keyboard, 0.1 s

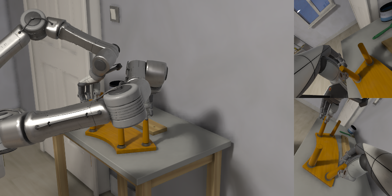R -16 598 1477, 0 100 0, -24 0 97, 16, tips 16 38 134, 25 69 135, 6 70 135, -11 62 132. L -246 599 1625, 0 100 0, 76 0 -65, 14, tips 16 -37 134, 25 -68 136, 7 -67 136, -11 -61 132. Base. Camera 745, -1 34 94, 100 2 0

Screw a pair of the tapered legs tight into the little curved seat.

R> e7 x16 thumb 1 5 -2 index 0 -3 -1 middle 0 -2 -1 L> e7 x14 thumb 0 -2 0
